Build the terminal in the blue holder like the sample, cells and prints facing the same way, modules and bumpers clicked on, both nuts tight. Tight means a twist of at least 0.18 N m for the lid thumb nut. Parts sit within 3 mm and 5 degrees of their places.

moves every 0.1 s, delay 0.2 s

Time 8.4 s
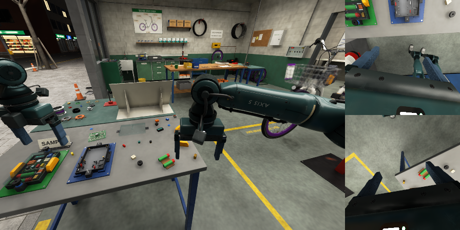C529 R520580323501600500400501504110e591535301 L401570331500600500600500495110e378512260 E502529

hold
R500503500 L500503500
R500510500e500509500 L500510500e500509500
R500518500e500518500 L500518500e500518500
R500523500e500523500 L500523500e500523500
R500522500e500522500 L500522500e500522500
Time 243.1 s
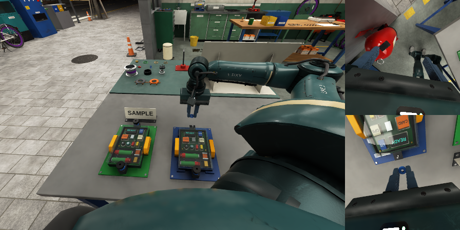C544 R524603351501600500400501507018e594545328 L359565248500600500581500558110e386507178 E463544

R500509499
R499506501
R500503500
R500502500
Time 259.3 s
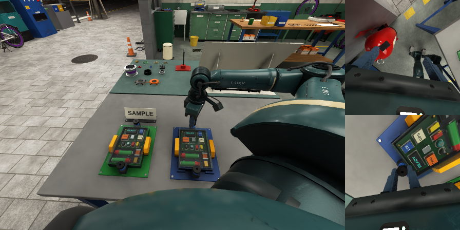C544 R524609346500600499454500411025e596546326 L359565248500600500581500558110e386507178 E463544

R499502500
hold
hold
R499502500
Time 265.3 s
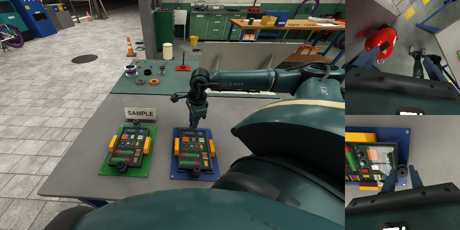C544 R524610347501600499470501595033e596546326 L359565248500600500581500558110e386507178 E463544

R500500500500440500500
R500500500500440500500
R500500500499440500500
R500500500499439500500
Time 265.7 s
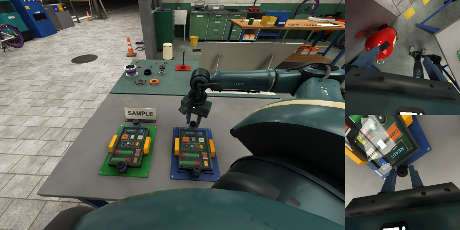C544 R524610347501600500407501537033e596546326 L359565248500600500581500558110e386507178 E463544

R500500500500439500500
R500500500500439500500e501496501
R500500500500440500500
R500500500500449500467
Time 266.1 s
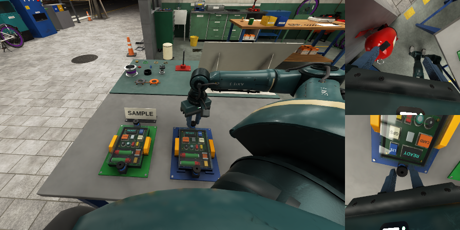C544 R524610346501600499413500451033e596546326 L359565248500600500581500558110e386507178 E463544

R500500500500472500500
R500500500500491500500
hold
R500500500500509500500
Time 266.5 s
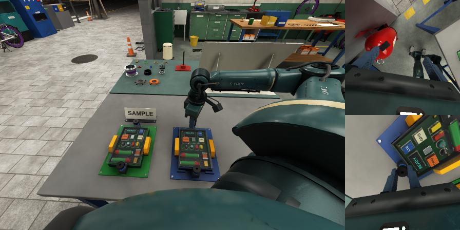C544 R524610347501600499455500411025e596545326 L359565248500600500581500558110e386507178 E463544

R500500500500532500500
R500500500500552500500
R500501500500559500500
R500501500500560500500
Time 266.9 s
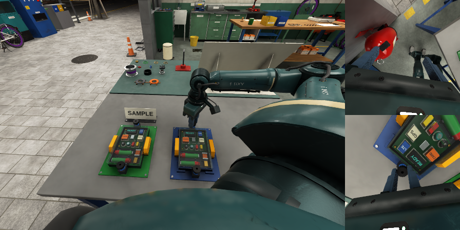C544 R524610347501600499430500428025e596545326 L359565248500600500581500558110e386507178 E463544

R500501500500561500500
R500501500500561500500
R499501499500560500500
R499501499500560500500
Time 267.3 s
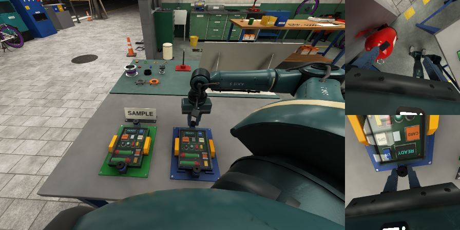C544 R524610347500600499400501510025e596546326 L359565248500600500581500558110e386507178 E463544

R499501500500560500500
R499501500500560500500
R499501500500560500500e499497502
R499501500500560500500
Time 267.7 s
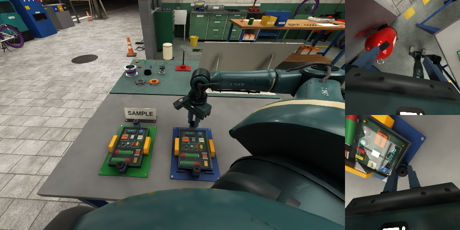C544 R524610347500600499445501583025e596546326 L359565248500600500581500558110e386507178 E463544

R499501500500561500500
R499501500500560500500
R499501500500560500500
R499501500500561500500
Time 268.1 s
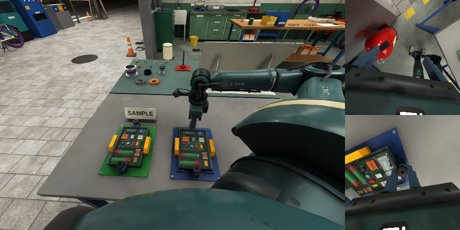C544 R525610347500600499530500595025e596545326 L359565248500600500581500558110e386507178 E463544

R499501500500561500500
R499502501500560500500
R499502501500560500500
R499502501500561500500
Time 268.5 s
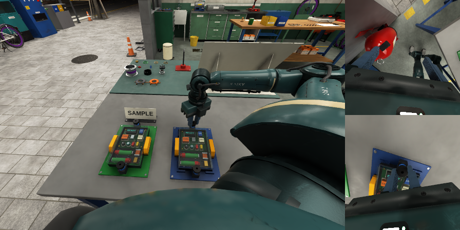C544 R524610346500600500593500537025e596546326 L359565248500600500581500558110e386507178 E463544

R499502501500561500500
R500502501500560500500
R500502501500560500500
R500502501500561500500e499497502
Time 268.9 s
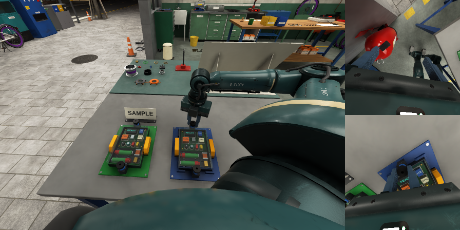C544 R524610346501600500587499451025e596546326 L359565248500600500581500558110e386507178 E463544

R500502500500561500500
R500502500500551500500
R500502500500528500500
hold
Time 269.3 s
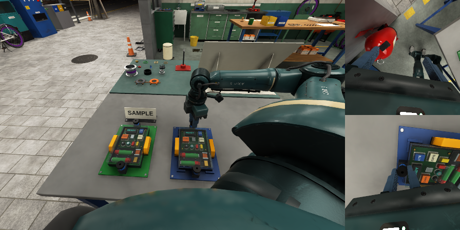C544 R524610347501600499517499401025e596545326 L360565248500600500581500558110e386507178 E463544

hold
hold
R500502500500500500510
R500502500500500500508
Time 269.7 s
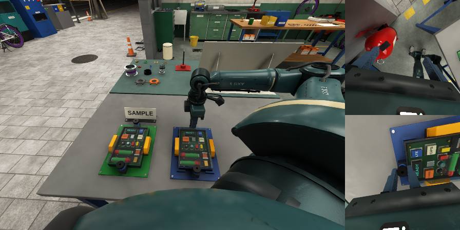C544 R524610347501600499502499400025e596546326 L359565248500600500581500558110e386507178 E463544

hold
hold
R500500500500492500500
R500499500500470500500
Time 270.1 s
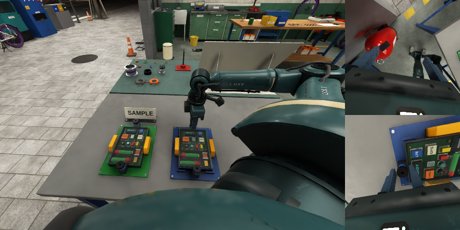C544 R524611346501600499502499400033e596546326 L359565248500600500581500558110e386507178 E463544

R500499500500450500500
R500499500500441500500
R500500500500440500500
R500500500500439500500
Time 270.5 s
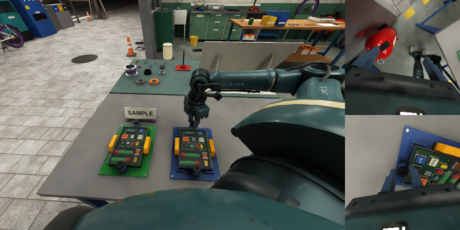C544 R524610346501600499550499413033e596546326 L359565248500600500581500558110e386507178 E463544

R500500500500440500500
R500500500500439500500
R500500500500439500500
R500500500500440500500
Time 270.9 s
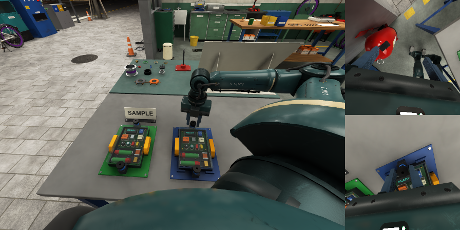C544 R524610346501600499599499485033e596546326 L359565248500600500581500558110e386507178 E463544

R500500500500439500500e501498500
R500500500500440500500
R500500500500440500500
R500500500500439500500
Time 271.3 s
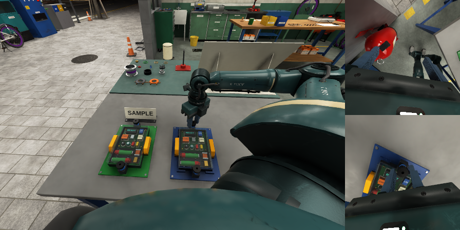C544 R524610346501600500574500568033e596546326 L359565248500600500581500558110e386507178 E463544

R500500500500440500500
R500500500500440500500
R500500500500439500500
R500500500499440500500e501497501
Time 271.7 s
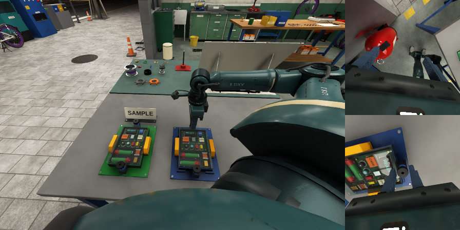C544 R524610346500600500494500600033e596546326 L359565248500600500581500558110e386507178 E463544

R500500500499440500500
R500499501500440500500
R500500500500439500500
R500500500500439500500
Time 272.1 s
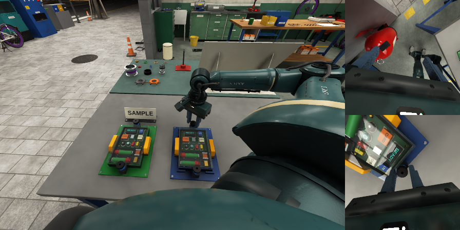C544 R524610346500600499419501558033e596545326 L360565248500600500581500558110e386507178 E463544

R500500500500440500500
R500500500500439500500
R500500500500439500500
R500500500500440500500
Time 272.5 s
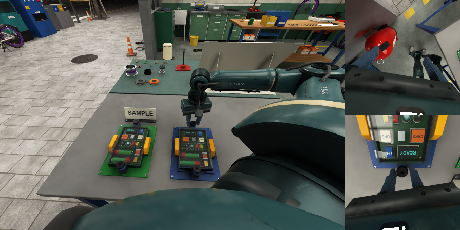C544 R524610347501600499404500473033e596546326 L359565248500600500581500558110e386507178 E463544

R500500500500447500467
R500500500500469500500
hold
R500500500500499500500
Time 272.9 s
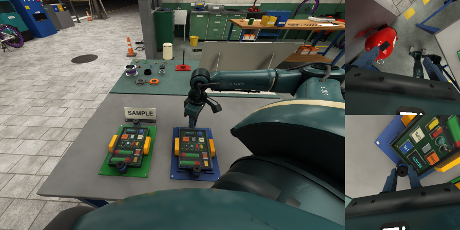C544 R524610347500600499453500412026e596546326 L359565248500600500581500558110e386507178 E463544

R500500500500507500500
R500500500500530500500e500497501
R500501500500551500500
R500501500500559500500
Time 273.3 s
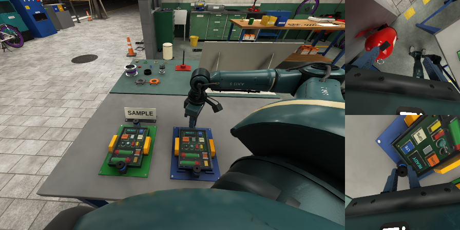C544 R524610347501600499447500415025e596546326 L359565248500600500581500558110e386507178 E463544

R500501500500560500500
R500501499500560500500
R500501499500560500500
R499501499500561500500
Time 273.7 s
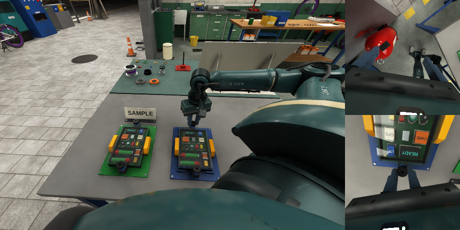C544 R524610347500600499401500484025e596545326 L359565248500600500581500558110e386507178 E463544

R499501499500560500500
R499501499500560500500
R499501499500560500500
R499501500500561500500e499497502
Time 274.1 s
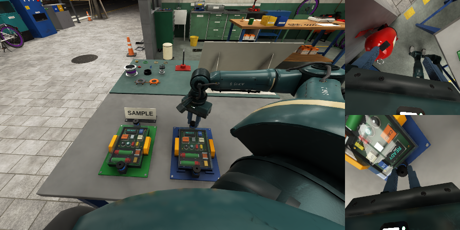C544 R524610347500600499426501567025e596546326 L359565248500600500581500558110e386507178 E463544

R499501500500560500500
R499501500500560500500
R499501500500561500500
R499501500500561500500
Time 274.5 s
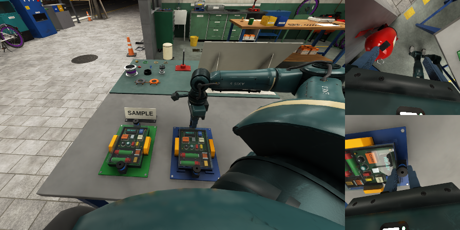C544 R525610347500600499505501600025e596545326 L359565248500600500581500558110e386507178 E463544

R499502500500561500500
R499502501500560500500
R499502501500560500500
R499502501500561500500
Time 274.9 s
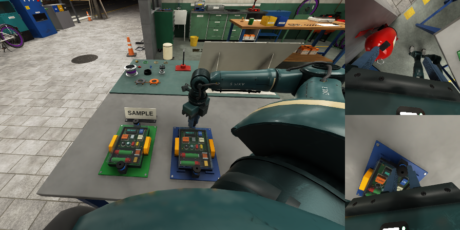C544 R525610346500600499581500558025e596546326 L359565248500600500581500558110e386507178 E463544

R499502501500560500500
R499502501500560500500
R500502501500560500500
R500502501500561500500
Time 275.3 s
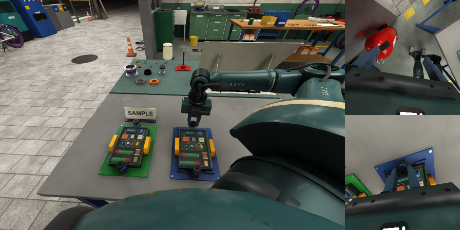C544 R524610346500600499597500474025e596546326 L359565248500600500581500558110e386507178 E463544

R500502501500561500500e499499501
R500502501500560500500
R500502501500553500500
R500502500500531500500
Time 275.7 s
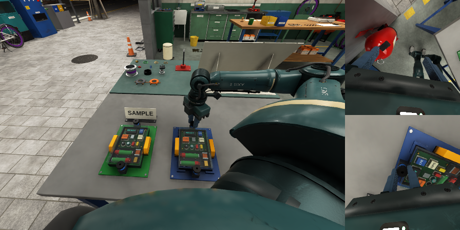C544 R524610346500600499540499408025e596546326 L359565248500600500581500558110e386507178 E463544

R500502500500510500500
hold
R500502500500500500500
hold
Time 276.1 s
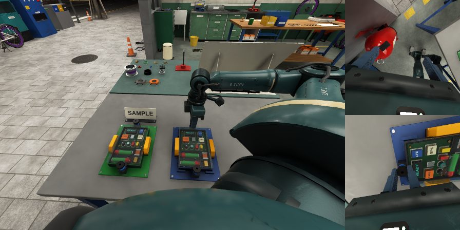C544 R524610347500600499503499400025e596546326 L359565248500600500581500558110e386507178 E463544

hold
R500502500500499500510
R500502500500499500508
hold
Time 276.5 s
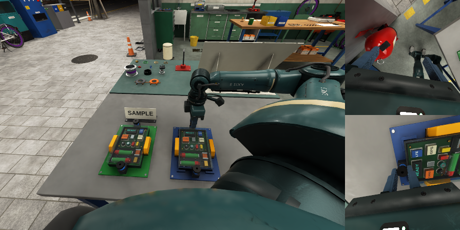C544 R524610347500600499502499400025e596546326 L359565248500600500581500558110e386507178 E463544

R500500500500500500500
hold
R500500500500484500500
R500500500500460500500
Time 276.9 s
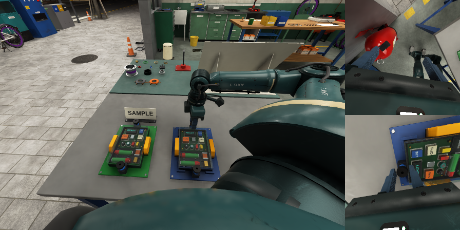C544 R524611346500600499502499400033e596546326 L359565248500600500581500558110e386507178 E463544

R500500500500445500500
R500499501500441500500
R500499501500440500500
R500500500500439500500e501496501
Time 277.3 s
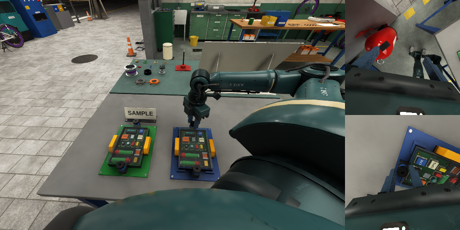C544 R524611346500600499558499419033e596546326 L359565248500600500581500558110e386507178 E463544

R500501499500439500500
R500499500500440500500
R500500500500440500500
R500500500500440500500
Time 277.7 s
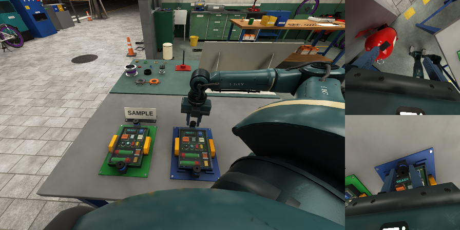C544 R524611346501600499600499495033e596545326 L360565248500600500581500558110e386507178 E463544

R500500500500439500500
R500500500500439500500
R500500500500440500500
R500500500499440500500
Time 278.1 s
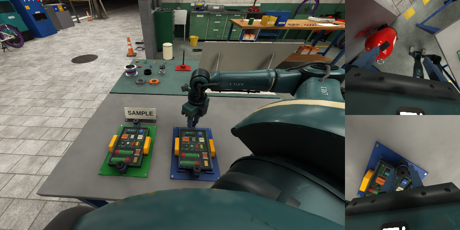C544 R524611346501600500567500574033e596546326 L359565248500600500581500558110e386507178 E463544

R500500500499439500500
R500500500500439501500
R500500500500440501500
R500500500500440500500
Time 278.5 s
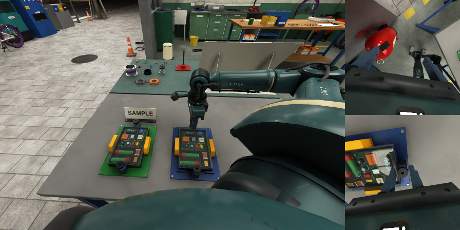C544 R524611346501600499484501599033e596546326 L359565248500600500581500558110e386507178 E463544

R500500500500440500500e499496502
R500500500500440500500
R500499500500440500500
R501500500500440500500
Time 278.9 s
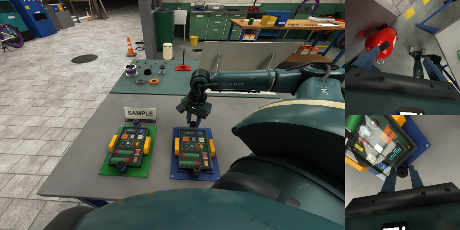C544 R524611346500600499413501550033e596545326 L359565248500600500581500558110e386507178 E463544

R500500500500439500500
R500500500500440500500
R500500500500440500500
R500500500500440500467
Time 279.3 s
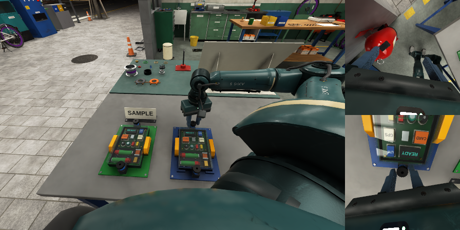C544 R524610346500600499407500464033e596545326 L359565248500600500581500558110e386507178 E463544

R500500500500455500500
R500500500500479500500
hold
hold
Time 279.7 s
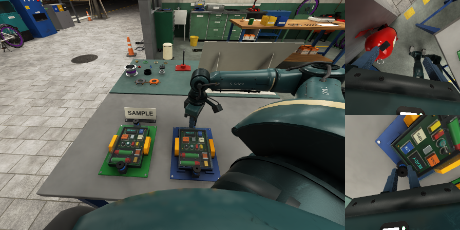C544 R524610346500600499454500411025e596545326 L359565248500600500581500558110e386507178 E463544

R500500500500515500500
R500501500500539500500
R500501500500556500500
R500501500500560500500
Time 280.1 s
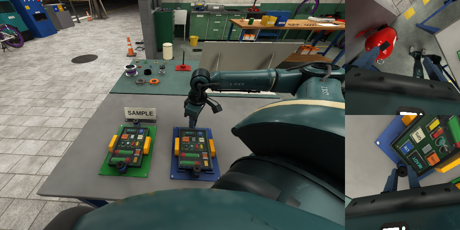C544 R524610346500600499442500419024e596545326 L359565248500600500581500558110e386507178 E463544

R500501500500560500500
R500501500500560500500e499496502
R499501500500560500500
R499501500500561500500
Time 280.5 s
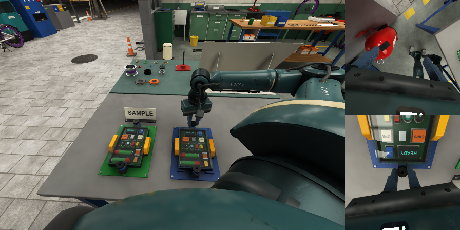C544 R524611347500600499400500493024e596546326 L359565248500600500581500558110e386507178 E463544

R499501500500560500500
R499501500500561500500
R499501500500561500500
R499501500500560500500
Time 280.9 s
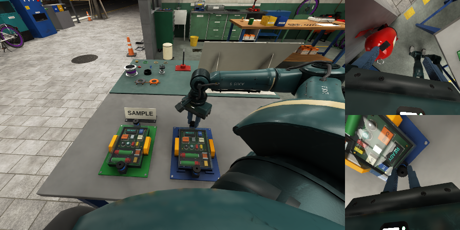C544 R524611347500600499432501573024e596545326 L359565248500600500581500558110e386507178 E463544

R499501500500560500500
R499501500500561500500
R499501500500561500500
R499502500500560500500
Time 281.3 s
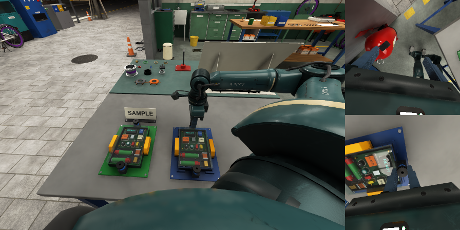C544 R524611347500600499514501599024e596546326 L359565248500600500581500558110e386507178 E463544

R499502500500560500500
R499502500500560500500
R499502500500560500500
R499502500500560500500
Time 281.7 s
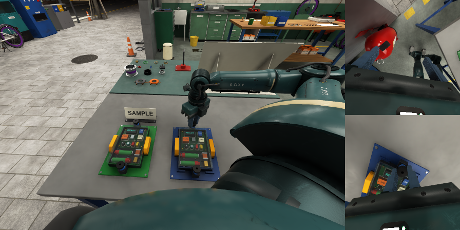C544 R524611346500600499586500551024e596546326 L359565248500600500581500558110e386507178 E463544

R499502500500561500500e499497502
R499502500500561500500
R500502500500560500500
R500502500500560500500
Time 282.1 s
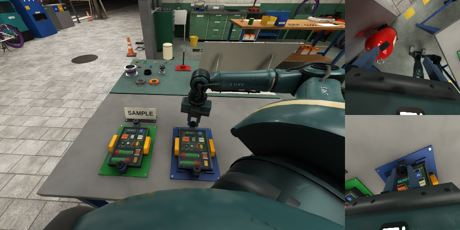C544 R524611346500600499594499465024e596546326 L359565248500600500581500558110e386507178 E463544

R500502500500561500500
R500502500500560500500
R500502500500545500500
R500502500500521500500
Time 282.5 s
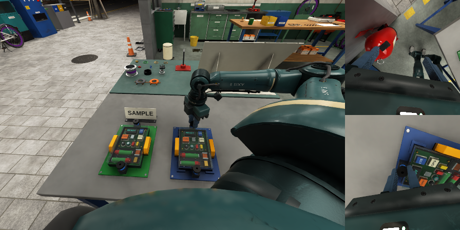C544 R524611346500600499532499405024e596546326 L359565248500600500581500558110e386507178 E463544

hold
hold
hold
R500502500500500500510
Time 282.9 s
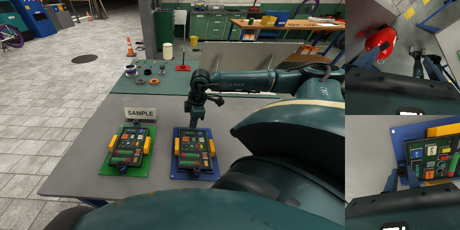C544 R524611347500600499502499400024e596546326 L359565248500600500581500558110e386507178 E463544

R500502500500500500509
hold
hold
R500501499500488500500
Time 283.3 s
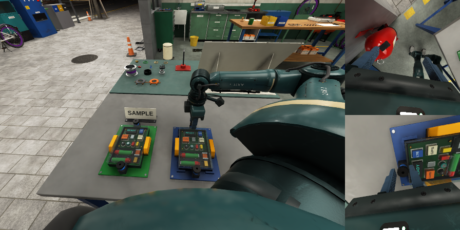C544 R524611347500600499502499400033e596546326 L359565248500600500581500558110e386507178 E463544

R500501499500466500500
R500500500500448500500
R501500501500442500500
R500500501500442500500
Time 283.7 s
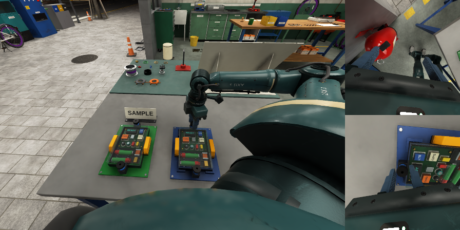C544 R524611346500600499533499406033e596546326 L360565248500600500581500558110e386507178 E463544

R500500500500442500500
R500500500500441500500
R500500500500441500500
R500500500500442500500e501496501
